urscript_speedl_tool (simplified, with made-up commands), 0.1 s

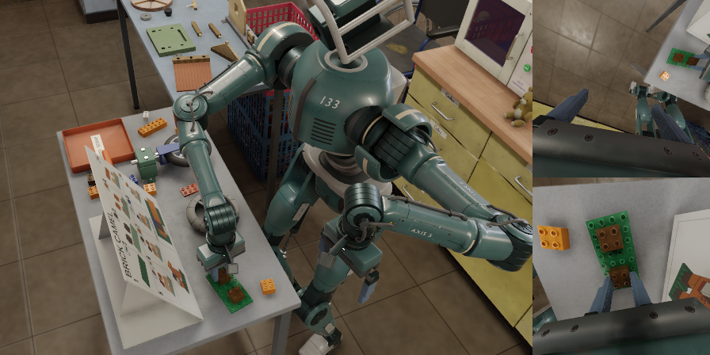R -57 1097 738, 0 100 1, -82 1 -57, 30. L 197 851 575, 0 100 0, -58 0 82, 110. Base. Camera 1129, 4 71 70, 100 -5 0

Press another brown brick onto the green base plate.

right: speedl(in_tool([0.009, 0.002, -0.040, -0.07, 0.05, 0.00]), a=5)
right: rq_move(155)
left: speedl(in_tool([0.000, 0.000, 0.000, 0.00, 0.00, 0.00]), a=5)
left: rq_move(0)
set_base([0.000, 0.000, 0.00])
